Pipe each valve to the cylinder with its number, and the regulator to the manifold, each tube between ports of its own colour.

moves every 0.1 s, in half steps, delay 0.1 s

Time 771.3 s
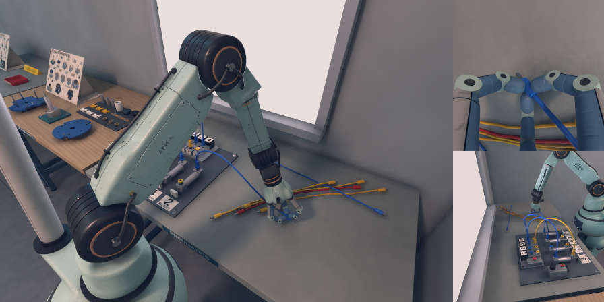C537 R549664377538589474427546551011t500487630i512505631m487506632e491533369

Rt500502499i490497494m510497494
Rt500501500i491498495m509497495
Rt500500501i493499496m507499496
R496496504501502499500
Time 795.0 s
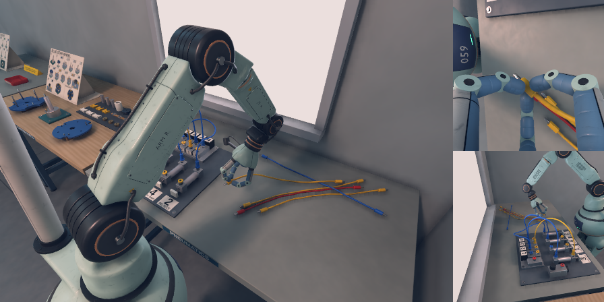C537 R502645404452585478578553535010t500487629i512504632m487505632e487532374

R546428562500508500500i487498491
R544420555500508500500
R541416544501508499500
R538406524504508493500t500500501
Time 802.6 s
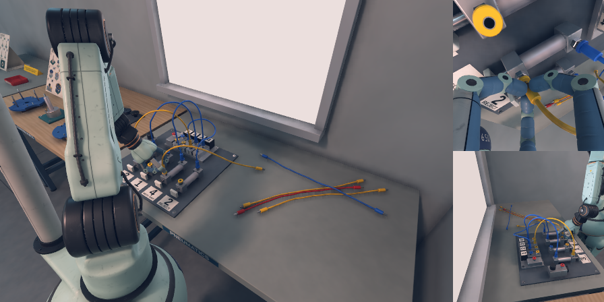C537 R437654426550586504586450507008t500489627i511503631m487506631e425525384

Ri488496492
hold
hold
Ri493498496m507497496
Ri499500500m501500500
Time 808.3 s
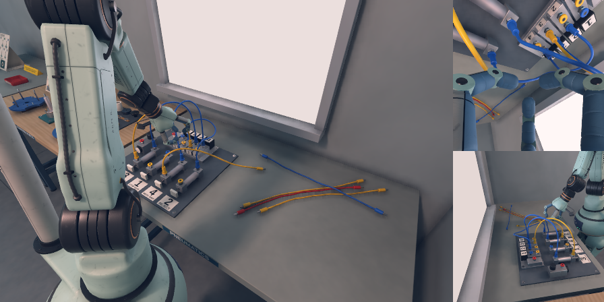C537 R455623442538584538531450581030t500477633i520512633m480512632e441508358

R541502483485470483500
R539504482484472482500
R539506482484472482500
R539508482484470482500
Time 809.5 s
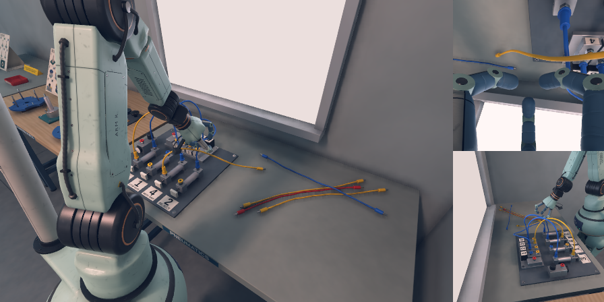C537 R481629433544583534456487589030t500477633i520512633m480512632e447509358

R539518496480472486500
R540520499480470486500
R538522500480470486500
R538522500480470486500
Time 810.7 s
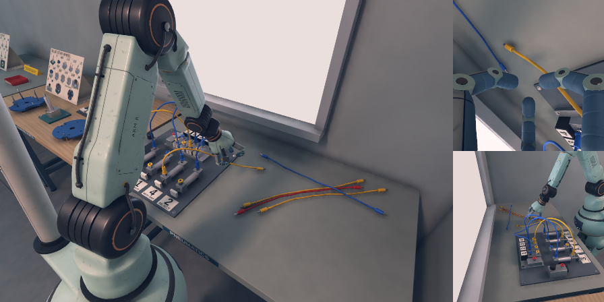C537 R506644434546584529413536534030t500477633i520512633m480512632e460517371

R531524508483468489500
R533524509484468491500
R533522509484470491500
R531522508484470491500
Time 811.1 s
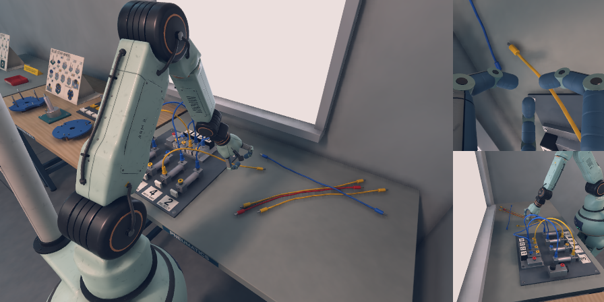C537 R514649435546584529411545507030t500477633i520512633m480512632e465522376

R529520508486472492500
R524520506486474492500
R524518506488476492500
R523516505488478492500
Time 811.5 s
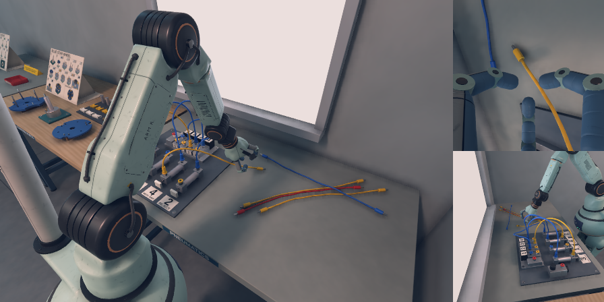C537 R519654437545585528415550484030t500477633i520512633m480512632e469526379

R521514506490480493500
R520516505490480493500
R519514504491482495500
R519514504491482495500
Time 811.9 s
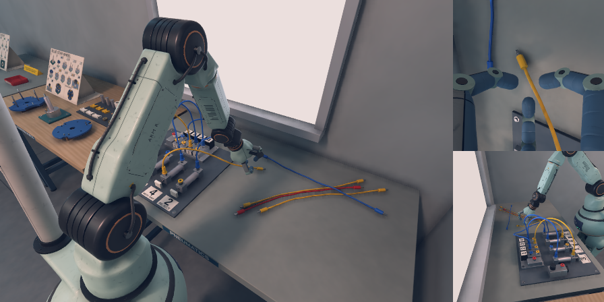C537 R524657438545585529422553466030t500477633i520512633m480512632e473530381

R521516506491482495500
R523516508491484495500
R516512504
hold
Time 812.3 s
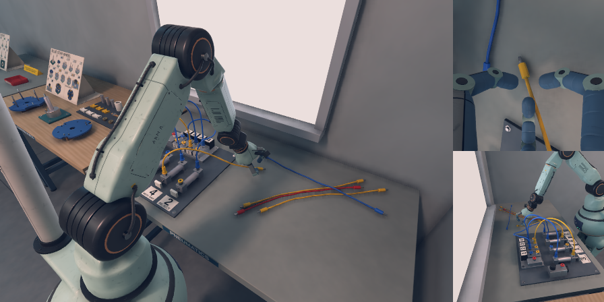C537 R529661439544585529429553454030t500477633i520512633m480512632e476533383

hold
hold
R496498504500512500500
R495498509500526503500
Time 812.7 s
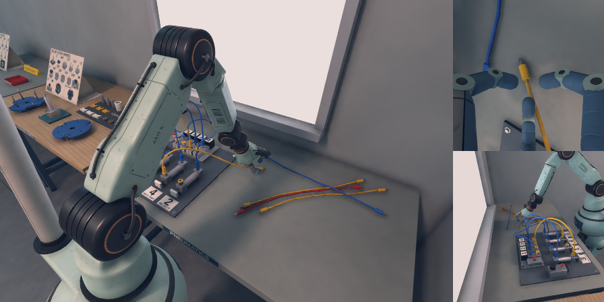C537 R529661439545585528428553455030t500477633i520512633m480512632e477534383

R493500510499530504500
R493500510497530506500
R493498510497532506500
R493498510497532506500
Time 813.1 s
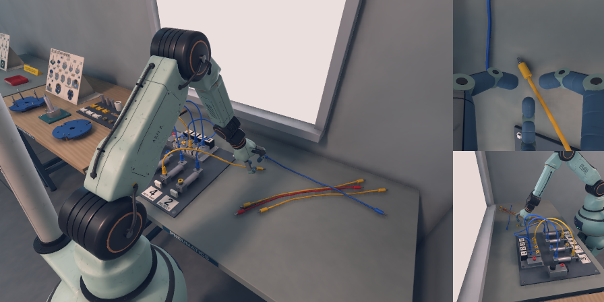C537 R527661441547587517418550472030t500477633i520512633m480512632e475535386

R493500510499532504500
R497502509499530504500
R523516508
R545532507499504501500
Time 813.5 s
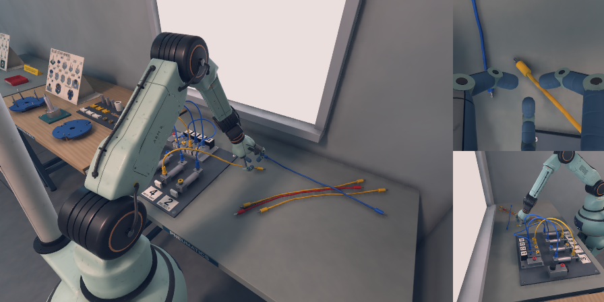C537 R527661443546588506412547490030t500477633i520512633m480512632e473538390

R540536504500502500500
R521532501t500506500i495497500m504498500
R506520500
R501510501t500505500i495497500m504498500
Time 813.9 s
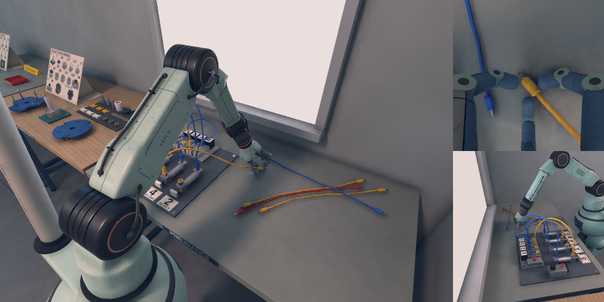C537 R534668444546589505412546491025t500480633i518510633m481511632e478545393

R500506500t500504500i495497500m504497500
R500504500t500503500i495497500m504497500
Rt500504500i495497500m504497500
Rt500498500i499500499m502499500
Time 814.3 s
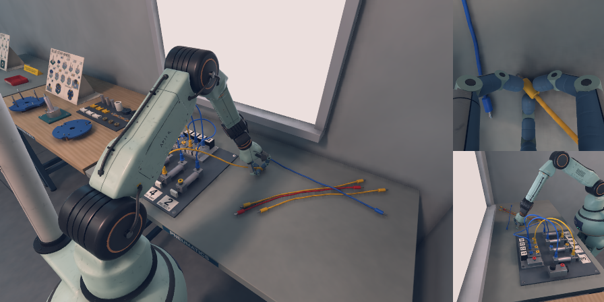C537 R534669444546589505412547491015t500485633i513507633m486508633e479546393

R500502500t500502498i496498496m504498497
Rt500503497i495497495m505498496
R500498500t500505497i493497496m506497496
R500494500i493497496
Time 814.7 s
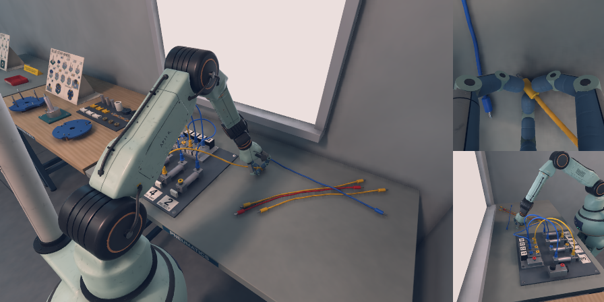C537 R534669444546589505412547491013t500486631i512506632m487507632e479546393

R500486500t500503499i492497496m507497497
R500476500i492496495m508497496
R500464500t500502500i491496495m509497495
R500458500t500502499i490496494m509497494
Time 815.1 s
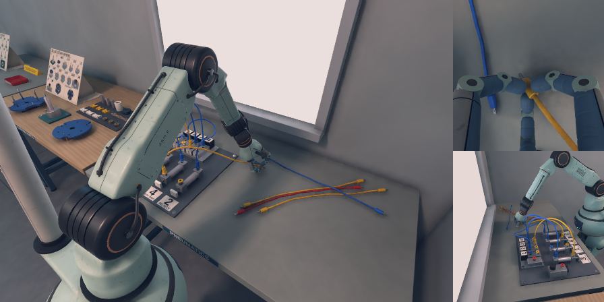C537 R534665444546589505412547491010t500488630i511505632m487506632e478544392

R500472500t500503499i489497493m510497494
R500490500i489496492m510497493
Rm511497493
Ri488497492
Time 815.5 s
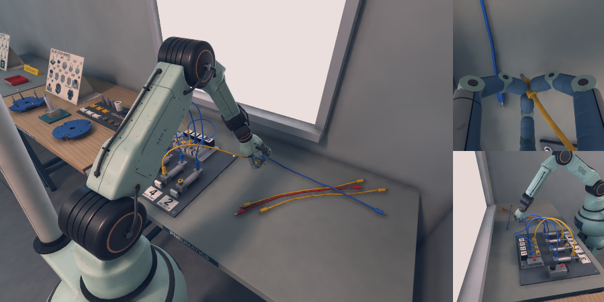C537 R534660444546589505412546491008t500489630i511504632m487505631e477540390

hold
R500510500
R500530500m511498493
R500538500
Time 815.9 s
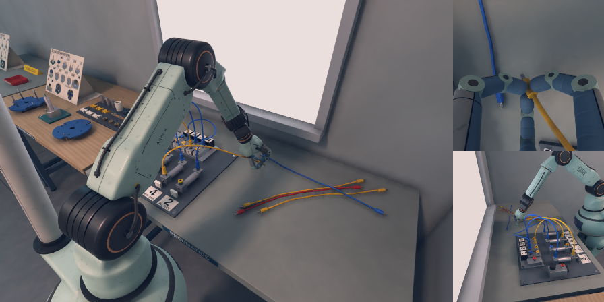C537 R534662444546589505412546491008t500489630i511504632m487505631e477541390

R500530500
R500518500t500501500i493499496m506499497
Rt500499500i499500500m500499500
Rt500498500i502501500m498501500
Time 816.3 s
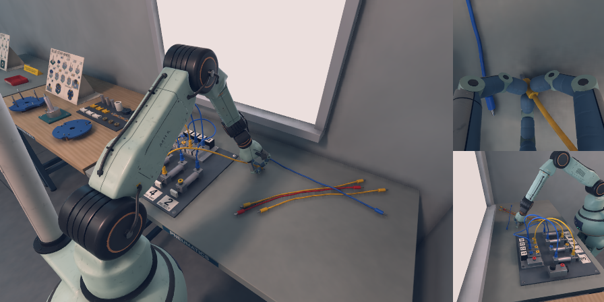C537 R534668444546589505412547491009t500489630i511505632m487506632e478545393

Rt500496500i504502500m497502500
Rt500491501i509506500m493506500
Rt500491502i508506500
Rt500493502i505505500m497503501
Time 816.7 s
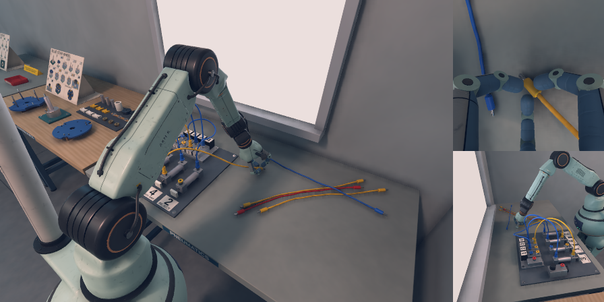C537 R534668444546589505412547491022t500482631i518508633m482509632e478545393

Ri501502500
hold
hold
R500492500
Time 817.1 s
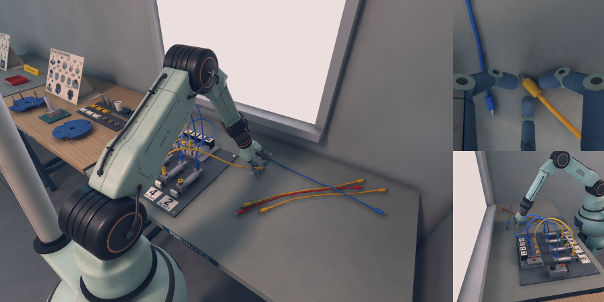C537 R534668444546589505412546491029t500478632i520511633m480511633e478545393

R500476500m500501500
R483466498
R453468494
R449478496
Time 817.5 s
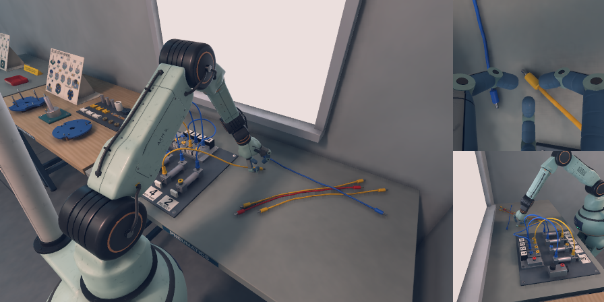C537 R531662443546589505412547491030t500477632i520511633m480512633e477542391

R474490498
hold
hold
hold
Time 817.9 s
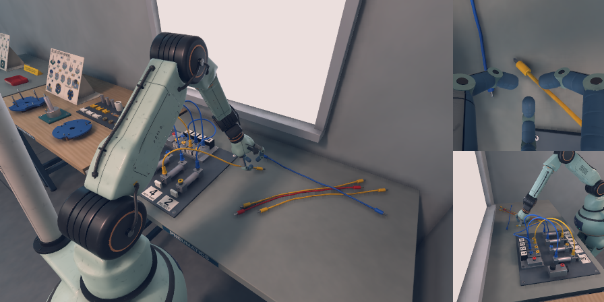C537 R526660443546588505412547491030t500477632i520511633m480512633e473538390

R526520502499496507500
R548538507498492511500
R541544506
R520540502t500505500i496498500m504497500
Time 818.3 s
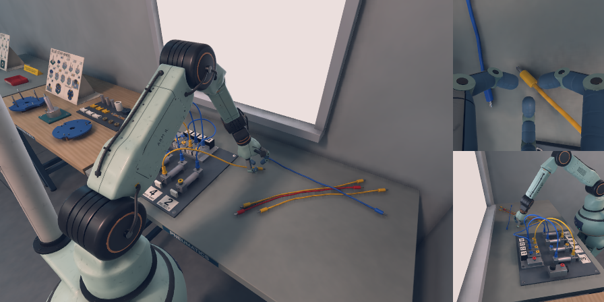C537 R532666444542591505410542487030t500477632i520511633m480512633e477542391

R506526500
R500512500t500504500i495498500m505497500
R500508500501500501500t500503500i496498500m504498500
R500510500t500498500i496498500m504498500
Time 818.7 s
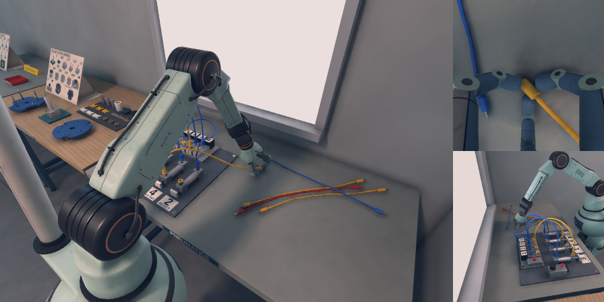C537 R534670444542591506410542487020t500482632i516509632m485508632e480546393

Ri496498500m504498500
Ri500501501m502500501
Rt500503500i497500499m503500499
Rt500505498i496500498m504500498
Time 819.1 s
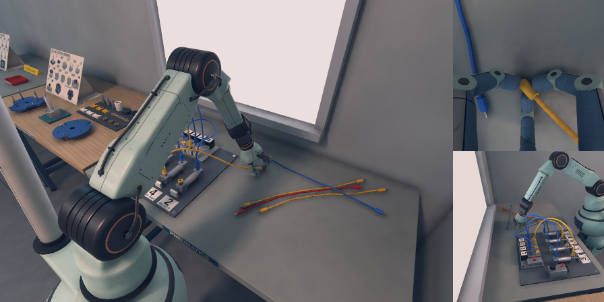C537 R533671444541591506410541487016t500480632i514506632m488505632e480547393

R500500500t500506498i494499498m505499498
R500494500m504499498
R500484500i494497497m505498497
R500474500t500504498i494496496m506497496
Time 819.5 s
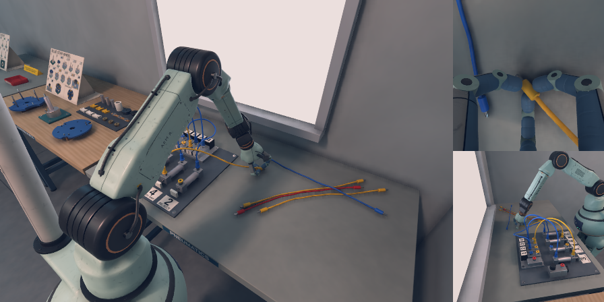C537 R534670444541591506410541487014t500483632i513507632m488506632e480546392

R500462500
R500456500t500505497i493496495m507496495
R500470500
Rt500506496i492496495m508496495
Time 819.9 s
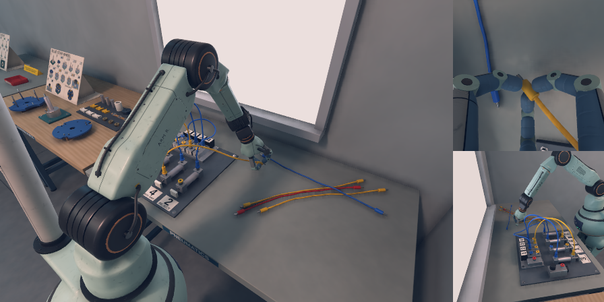C537 R534662444541591506410541487013t500483632i513506631m488505631e478541390

hold
Rt500507495i491496495m509496495
R499504499
R499520499
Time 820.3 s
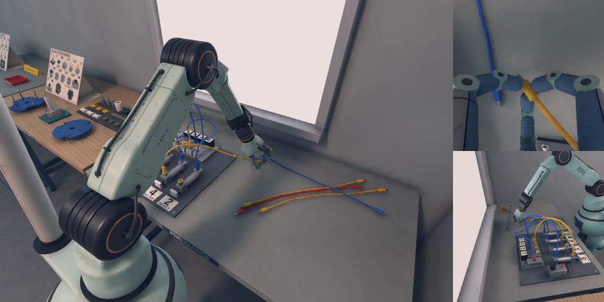C537 R534661444541591506410541487013t500483632i512506631m488505631e478541389

R499536501
R501534501
R500522500t500505496i493497496m507497496
R500510500t500502499i498499499m502499499
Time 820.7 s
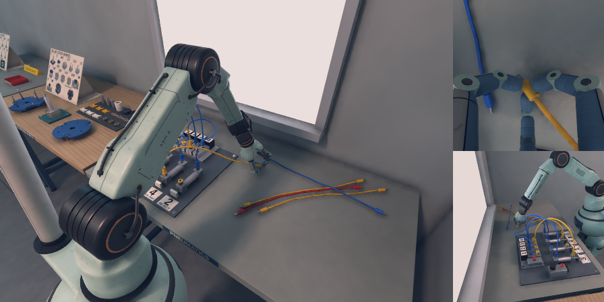C537 R534668444541591506410541487013t500483632i512506631m488505631e479544391

Rt500499500i501500500m499500500
Rt500497500i503502500m497502500
Rt500495500i504503500m496503500
Rt500495500i506505500m493506500
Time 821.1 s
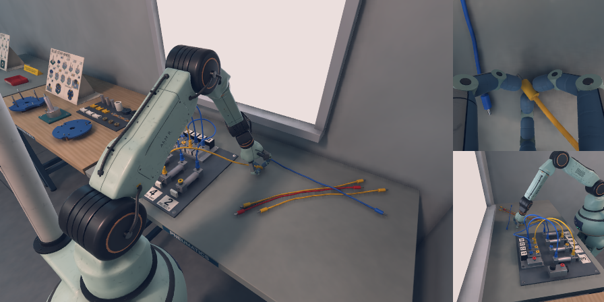C537 R534669444541591506410541487018t500481632i515507631m486506632e480545392

Ri505504501
Rm496503501
R500498500i501501501m499501501
R500486500t500500501
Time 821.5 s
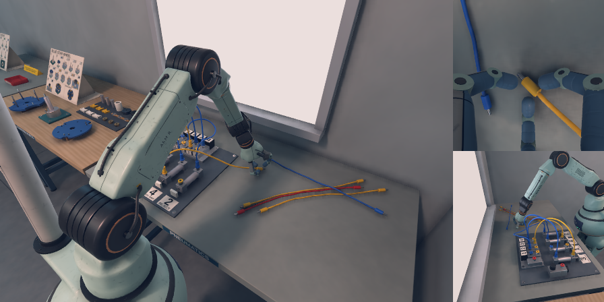C537 R534668444541591506410541487030t500477632i520511632m480511632e480545392

R496472499
R469466495
R446470493
R462484494
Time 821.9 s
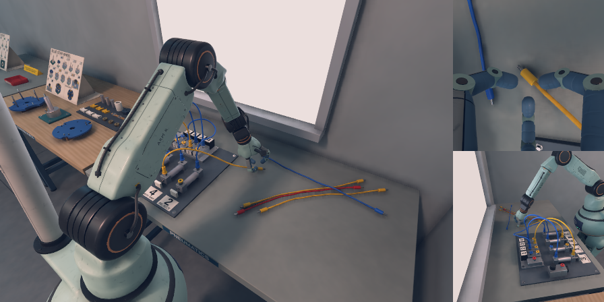C537 R529663444541591506410541487030t500477633i520511632m480511633e477541390

R486496498
hold
hold
R524516503
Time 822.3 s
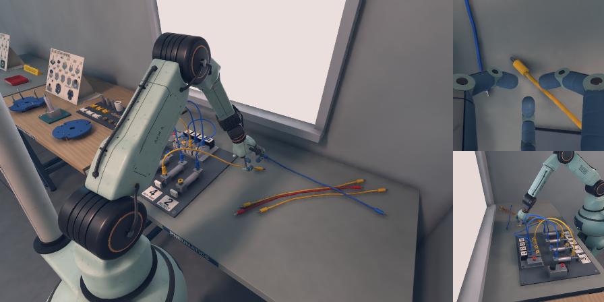C537 R526661443541591506410541487030t500477633i520511632m480511633e474538389

R545532507
R540538504
R520532502t500505500i496498500m504498500
R506518500
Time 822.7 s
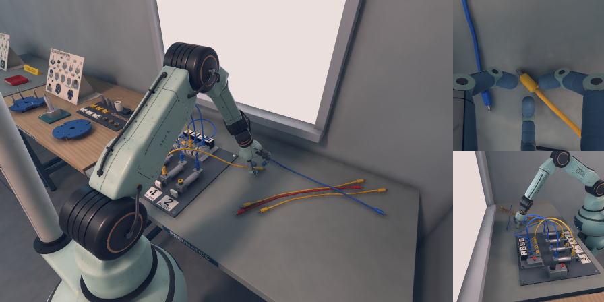C537 R533668444541591506410541487030t500477633i520511633m480511633e479544391

R501508501t500505500i496498500m504498500
R500506500t500504500i496497500m504498500
R500506500t500499500i496497500m504498500
Ri496497500m504497500
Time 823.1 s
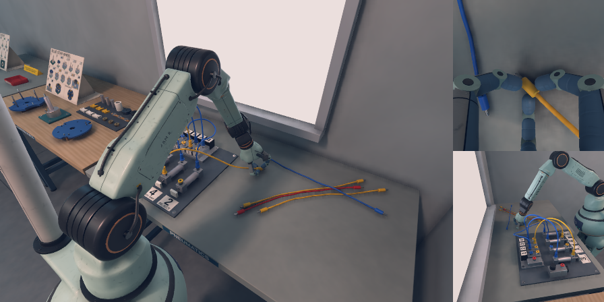C537 R533669444541591506410542487018t500483632i515508633m485509633e480546392

Ri499500500m504497500
Rt500501500i498500499m502499499
Rt500504499i495498497m504499497
R500500500
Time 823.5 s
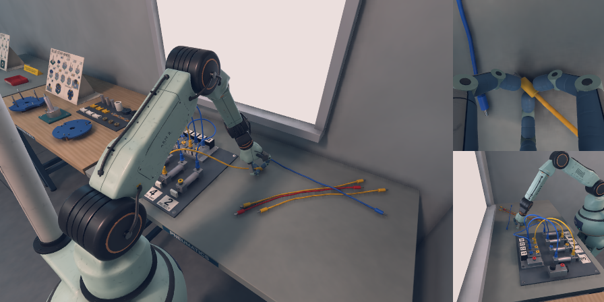C537 R533670444541591506410542487016t500481632i514507633m487507633e480546392

R500496500
R500486500t500503499m504498497
R500474500i495498497m505498497
R500462500t500501499i494497496m506498496
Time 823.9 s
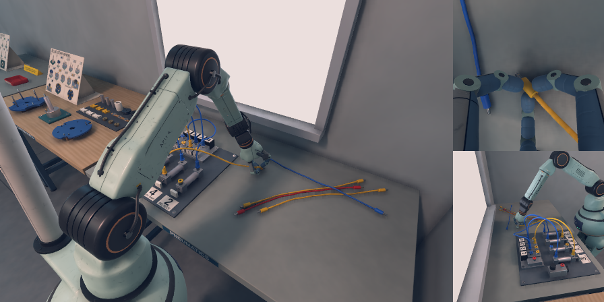C537 R533668444541591506410541487013t500484631i513506632m488506632e479545392

R500458500t500501499i493497496m507498496
R499472499t500502499i492497495m508498495
Rt500502499m508497495
Rt500502499i491498495m509497495
